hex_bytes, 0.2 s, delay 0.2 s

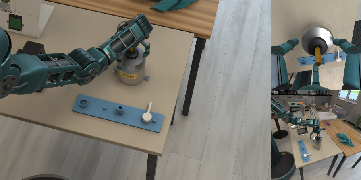R -7 1363 1041, 0 100 0, 55 0 -83, 109, tips 0 -64 153, 54 31 152, -54 31 152. Base. Camera 2275, 1 84 54, 100 -1 0

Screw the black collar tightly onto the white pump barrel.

8057FC8027FF7FF7F9424800800800800800800800800800800800800
